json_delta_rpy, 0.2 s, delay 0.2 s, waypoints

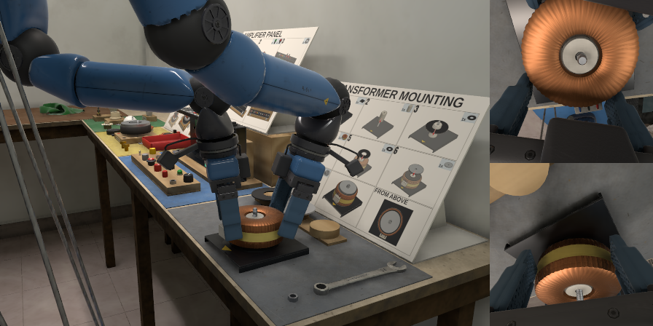R 451 -42 49, -32 11 -94, -35 -94 0, 82. L 365 -10 53, 11 -5 -99, -35 -94 1, 83. Base. Camera 37 -652 350, 47 84 -26, 87 -49 -1

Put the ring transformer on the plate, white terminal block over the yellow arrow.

{"right": {"position": {"x": -5.9, "y": 0.9, "z": -8.4}, "rotation": {"roll": 0.2, "pitch": 1.2, "yaw": 0.4}, "grip": 0.84}, "left": {"position": {"x": 6.9, "y": -3.8, "z": -4.2}, "rotation": {"roll": -0.6, "pitch": -1.7, "yaw": 0.0}, "grip": 0.84}, "base": {"forward": 0.2, "left": -0.2, "turn_left": 0.0}}
